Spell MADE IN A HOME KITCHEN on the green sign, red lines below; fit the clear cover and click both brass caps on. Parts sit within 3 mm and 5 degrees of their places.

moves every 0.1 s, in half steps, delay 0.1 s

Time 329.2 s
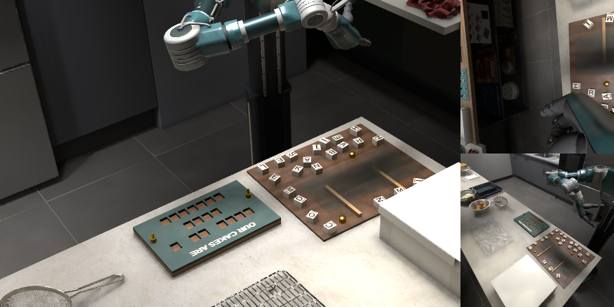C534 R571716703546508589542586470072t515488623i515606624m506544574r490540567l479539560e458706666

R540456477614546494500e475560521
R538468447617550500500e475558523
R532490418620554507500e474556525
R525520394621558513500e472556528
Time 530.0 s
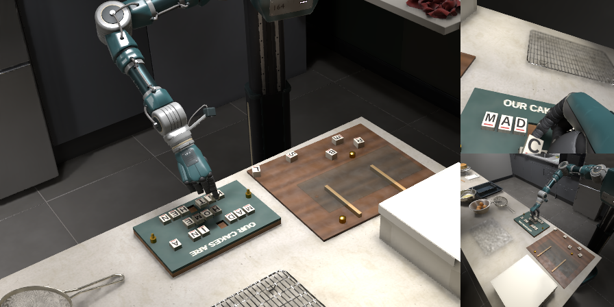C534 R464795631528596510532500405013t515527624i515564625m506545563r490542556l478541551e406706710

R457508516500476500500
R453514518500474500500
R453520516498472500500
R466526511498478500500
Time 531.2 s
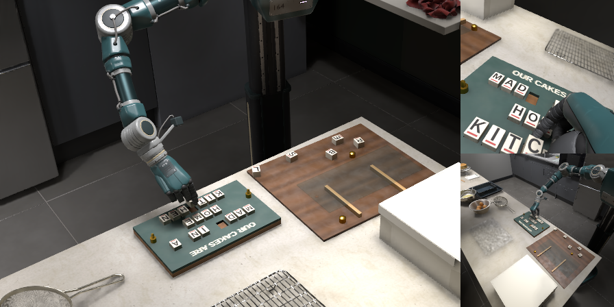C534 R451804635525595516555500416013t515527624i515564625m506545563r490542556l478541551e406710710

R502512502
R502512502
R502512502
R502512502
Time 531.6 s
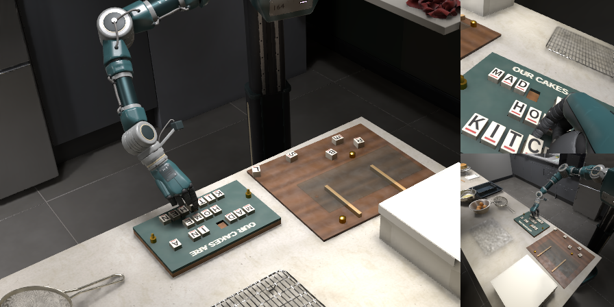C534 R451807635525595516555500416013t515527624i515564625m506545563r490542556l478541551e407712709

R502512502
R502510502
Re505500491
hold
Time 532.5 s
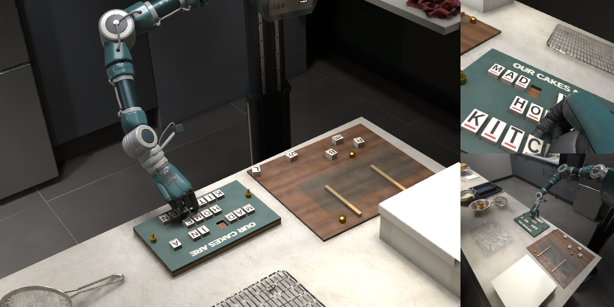C534 R451809635525595516555500416013t516527624i515565626m506545563r490542556l478541551e408713708

R503498505t500499500i500501500m500500501r500499500
Rt500498500i500502500
R501496504t500497500i500502500
Rt500494500i500506500m500500501r500500501l500499501
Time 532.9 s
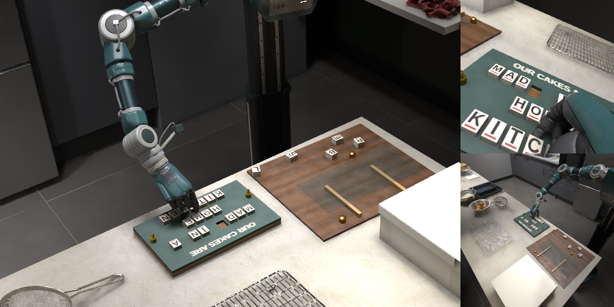C534 R451809635525595516555500416016t515525624i515567626m506545564r491542556l478541551e408712708

R502492502t500493500i500507500m500499505r500498503l501498503
R504484503t500496500m500500506r500499506l500499505
R502472502t500499500m500500506r500499504l500499504
R502450502m500500506
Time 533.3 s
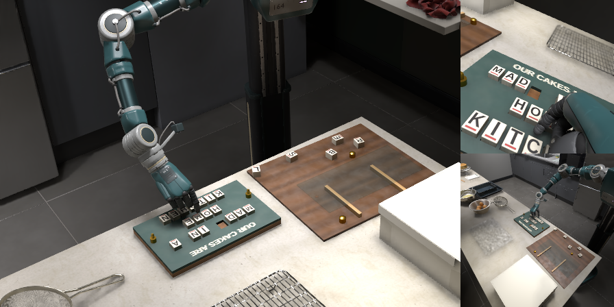C534 R451807635525595516555500416025t515519624i515574626m506544569r491540560l478539555e407711709

R502434502r499501504l500500502
R504436503r499500504l501500502
R503454505r500501503
R502476502r500500502l501500502
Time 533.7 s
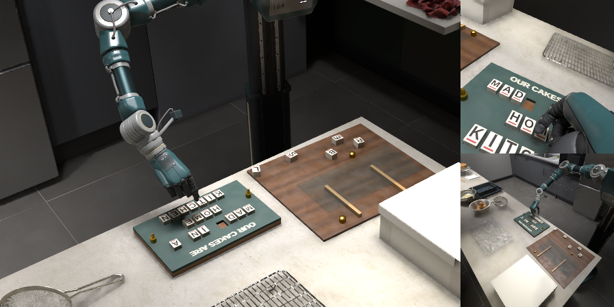C534 R451796635525596516554500416025t515519624i515575626m506544574r490540565l479539557e405705712

Rl500500502
R502498502
hold
hold
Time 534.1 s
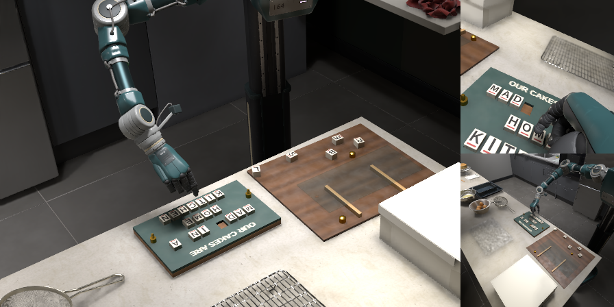C534 R451794635525595516555500416025t515519624i515575626m506544574r490541566l479539559e405704712

B501496500
B503489500
B505480500
B508473500
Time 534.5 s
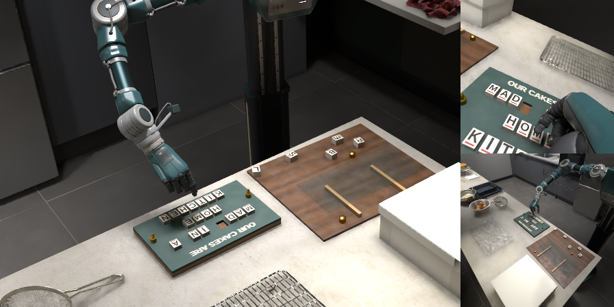C534 R448793633525596516555500416025t515519624i515575626m506544574r490541566l478539560e401704710

B510466500
B511461499
B511457499
B512456499
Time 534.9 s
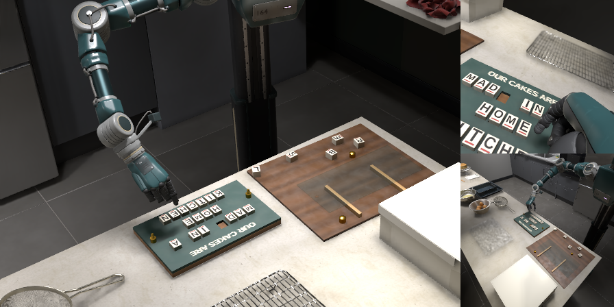C534 R434794624525595516554500416025t515519624i515575626m506544574r490541566l478539560e388704702

B513455500
B512456500
B511458500
B510463500
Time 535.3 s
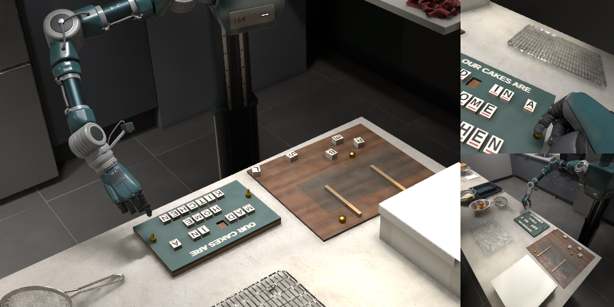C534 R420794615525595516554500416025t515519624i515575626m506544574r490541566l478539560e376704694

B509468499
B507475499
B505482500
B503491500
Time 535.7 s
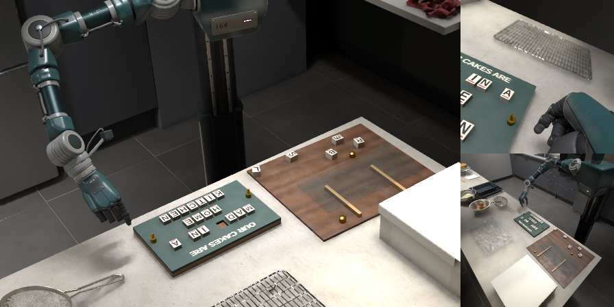C534 R408794608525595516554500416025t515519624i515575626m506544574r490541566l478539560e362704686

hold
hold
hold
hold
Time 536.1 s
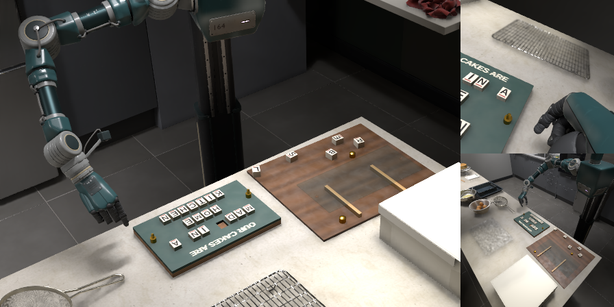C534 R408793608525595516554500416025t515519624i515575626m506544574r490541566l478539560e362704686

hold
hold
hold
hold
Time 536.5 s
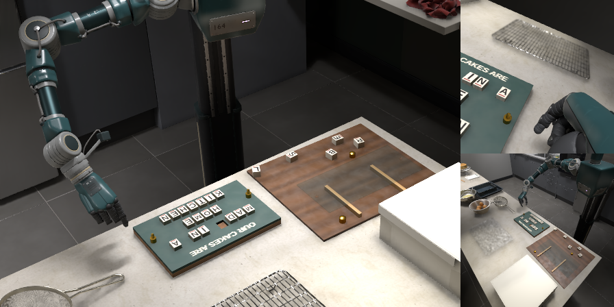C534 R408794608525595516554500416025t515519624i515575626m506544574r490541566l478539560e362704685

R515498510
R531498521
R552498533498498502500
R569498544497498504500
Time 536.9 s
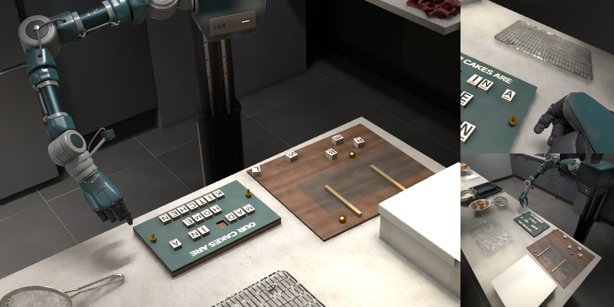C534 R413794611525596516555499416025t515519624i515575626m506544574r490541566l478539560e361703686

R582498550497500506500
R589498555497500506500
R591496555497498504500
R589498555497498504500
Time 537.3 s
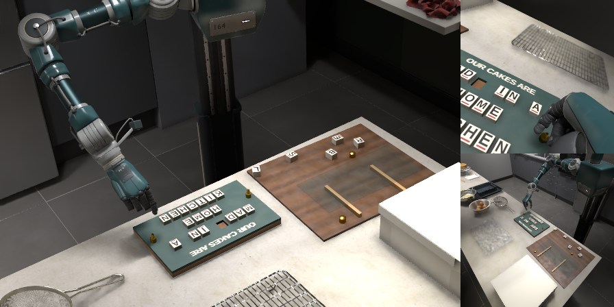C534 R428794619521597514555500417025t515519624i515575626m506544574r490541566l478539560e361703687

R589500555497498504500
R593500557497498506500
R595500560497498506500
R595498558495500503500
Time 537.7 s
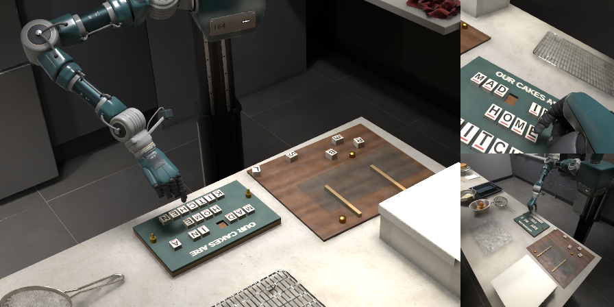C534 R448794631517598512557500418025t515519624i515575626m506544574r490541566l478539560e364708683

R593500557495500503500
R591500557495498505500
R593500559497498506500e537558465
R593498557497498506500e546562462
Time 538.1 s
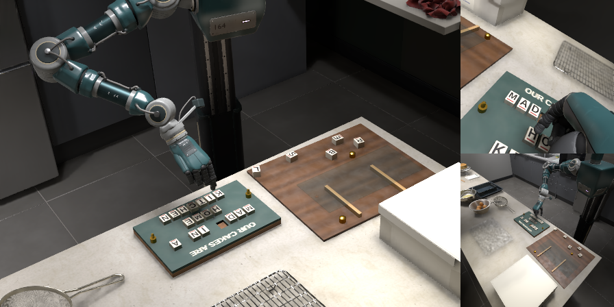C534 R466794642514598510557500418025t515519624i515575626m506544574r490541566l478539560e370719677

R593498557e556568463
R593500559495498503500e567574467
R593502559495498505500
R593500557495498505500
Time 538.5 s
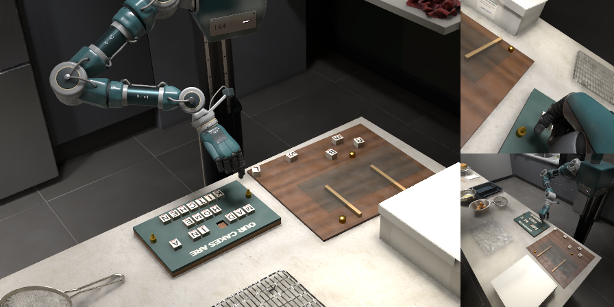C534 R485794654511599507558499418025t515519624i515575626m506544574r490541566l478539560e383735670

R593500557497498506500
R593500557497498506500
R593500557495498505500e609566483
R593500557495498505500e615558490
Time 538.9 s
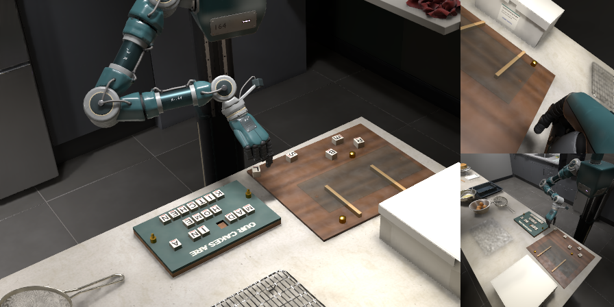C534 R502794663508599506559500419025t515519624i515575626m506544574r490541566l478539560e398747666

R593500559e618550496
R593500559497498504500
R593500557495498505500
R593500557495498505500
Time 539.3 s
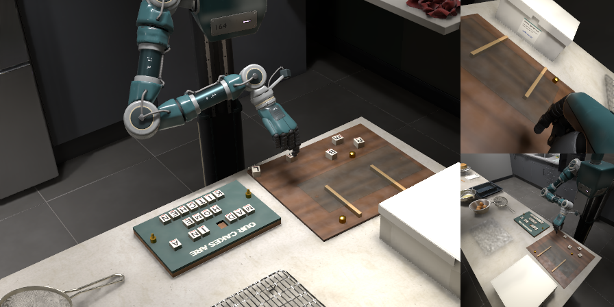C534 R521794674505600504560500420025t515519624i515575626m506544574r490541566l478539560e422758665

R593502557495498505500e616522522
R589504557e610514525
R582508552497498504500e597508528
R571514544497500504500e580508531
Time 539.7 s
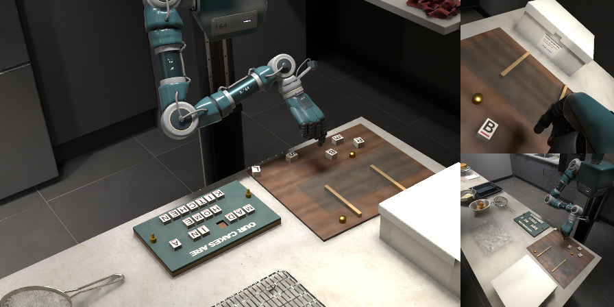C534 R541795687501600501561500420025t515519624i515575626m506544574r490541566l478539560e451764671

R552518531e555504524
R531518521498500500500e530504516
R513512510
hold
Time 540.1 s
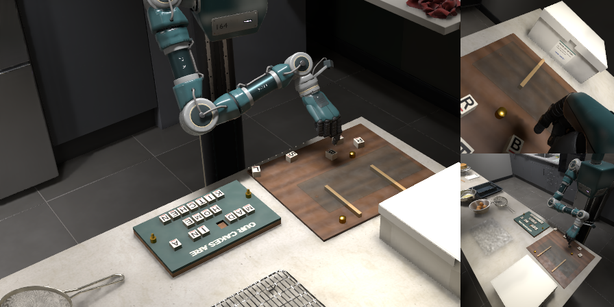C534 R549799691500600500561500420025t515519624i515575626m506544574r490541566l478539560e459765675

hold
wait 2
R500500502
R498502502
hold
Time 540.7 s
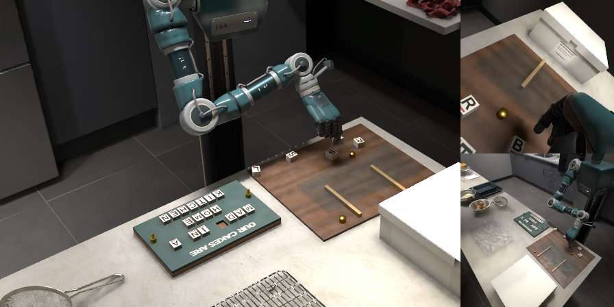C534 R549799691500600500561500420025t515519624i515575626m506544574r490541566l478539560e459765675

hold
hold
R504512501
R510524497
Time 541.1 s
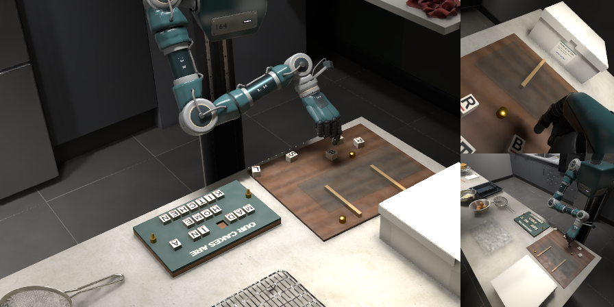C534 R548799691500600500561500421025t515519624i515575626m506544574r490541566l478539560e459765675

R512540498
R512546498
R508542499
R504530501500500500500
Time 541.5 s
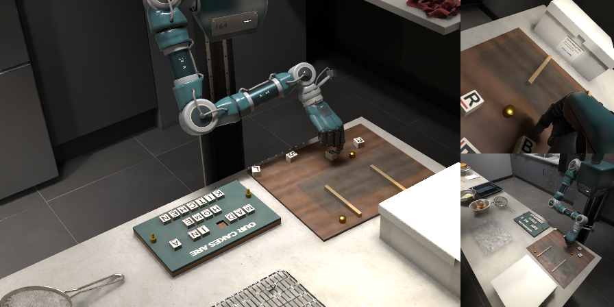C534 R551808690500600500561500421025t515519624i515575626m506544574r490541566l478539560e458766678

R500516502
hold
hold
hold
Rt500502500i500496500
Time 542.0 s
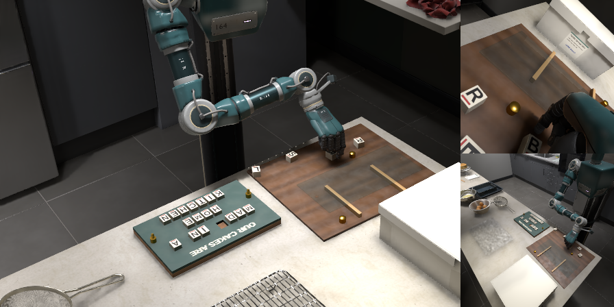C534 R551810690500600500561500421025t515519624i515575626m506544574r490541566l478539560e458767678

R502502502t500505500i500494500
Ri500494500
R500502502t500504500i500494500
Rt500503500i500494500
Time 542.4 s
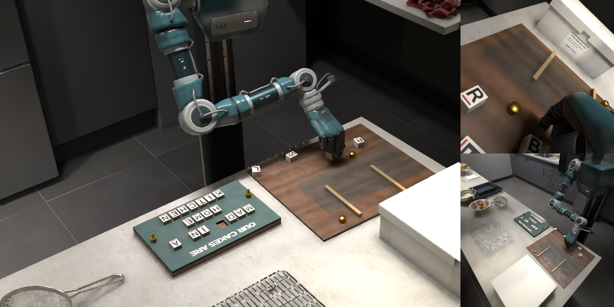C534 R551810690500600500561500421017t516524624i515568626m506544574r490541566l478539560e458767678

R500500502t499503500i500494500
R502498502t499504500i500493500
R501496504t500503499i501495498
R501494508t501508498i501491497m500500498r500500498l501500498
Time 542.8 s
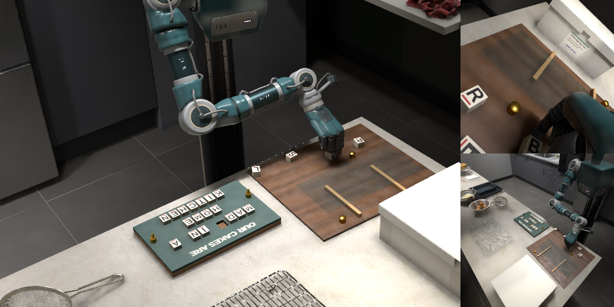C534 R551810690500600500561500420014t515524625i515564626m506544574r490541566l478539560e458767678

R502494514t502513496i502488495m500500497r500500497
R505496521t502514497l501500497e512498504
R507498523i502488497m500500497r500500497l501500497
R507500523i502488497m500500497r500500497
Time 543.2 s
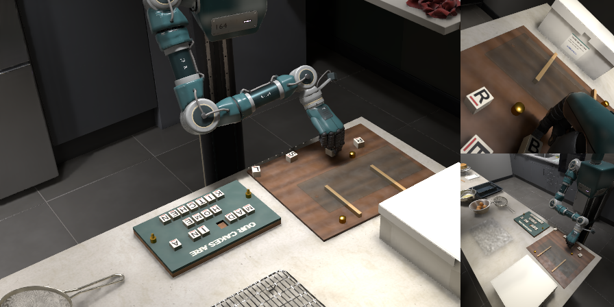C534 R552809693500600500561500420013t516525624i515563625m507544571r490540563l479539556e460767679

R505500525t501513497m500500497r500500497l500500498e505512525
R503504521i502487496m500500497r500500497l500500498e500516530
R502508514e498514528
R501508506m500500497r500501497l500501498
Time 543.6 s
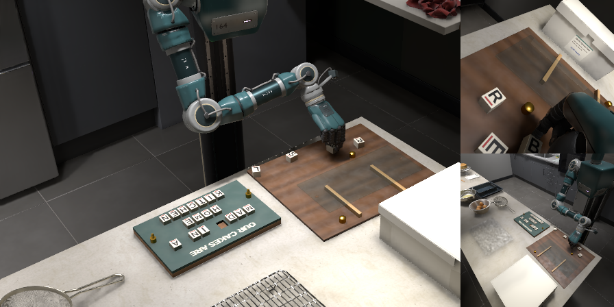C534 R553810697500600500561500421013t516526624i515564625m507544567r490540559l479539554e461769684

hold
Rm500500497r500501498l500501498
hold
Rt500510498i501490497r500501499
R500498502t500503499i500497499m500500501r499500500l500500501
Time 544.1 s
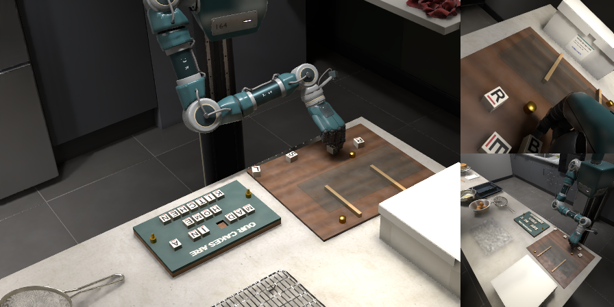C534 R553811697500600500561500421013t516526624i515564625m507544564r490541557l478540552e460769685

Rt500499500i500501500r500500501
Rt500499500i500501500
R500498502t500498500i500502500
R500496502t500498500i500502500
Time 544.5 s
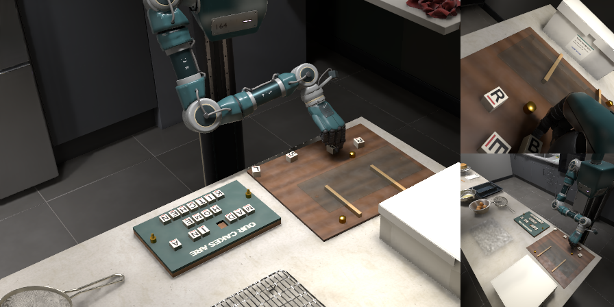C534 R553810697500600500561500421016t515524624i515566626m507544565r490541558l478540552e460769685

Rt500494500i500507500m500500502r500499501l500499501
R502496502i500508500m500498504r500500502l500500503
R502494502t500497500m500500506r500500502l500500503
R500486502m499500506r499501504l501500502
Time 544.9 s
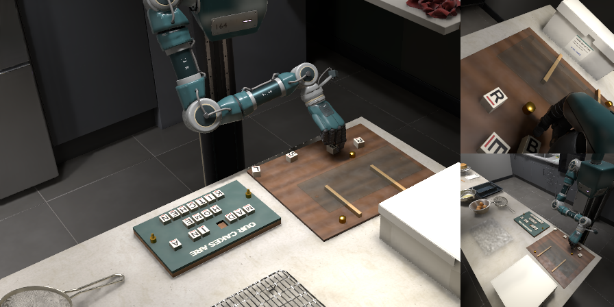C534 R553810697500600500561500420024t515519624i515573626m507543568r490541559l478540554e461769685

R499478504500496500500m499501505r500500504l500500502
R501464508500482500500
R503456510500466500500m500500502r500500502l500500502
R505462511500454500500r500500502
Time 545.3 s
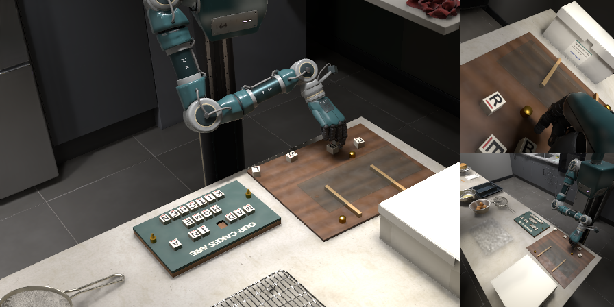C534 R553804698500600500567500426026t515519624i515575626m506544573r490541563l478540557e460768681

R506478513500446500500l501500502
R506490515500444500500e489472448
R506496515500444500500r500499501
R506498515500442500500l500499501
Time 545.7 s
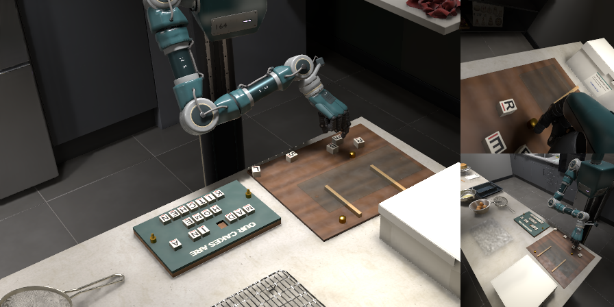C534 R554800700500600500589500455025t515519624i515575626m506543574r490541565l479540559e459762672

R506500515500442500500
R504500515500444500500
R506500515502444500500
R506502515502442500500
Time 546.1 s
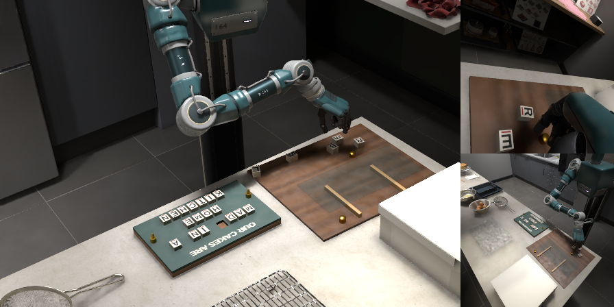C534 R555800703500600499600500494025t515519624i515575626m506543574r490540566l478539560e459756663

R506504513500444500500e520450458
R506506513500448500500
R507508511500454500500
R505508511502466500500
